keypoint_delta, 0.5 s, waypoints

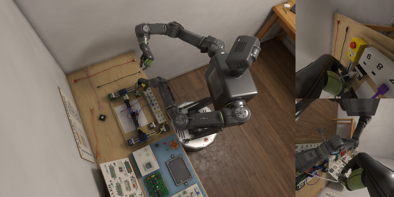R 2 1089 654, -44 64 -63, 82 0 -57, 0, tips 19 36 124, 18 57 125, 7 45 63, -10 43 56, -22 42 51. L -23 1335 616, -56 72 -40, 42 -17 -89, 13, tips 15 -27 124, 16 -67 126, 6 -44 75, -10 -40 66, -21 -39 60. Base. Camera 1424, 3 92 38, 100 -3 0

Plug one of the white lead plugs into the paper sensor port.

Rt502522491i503477489m500500501r500500500l500500500 L512502503489499510486493520t500500501i500500500m500500500r500500500l500500500 B500500500
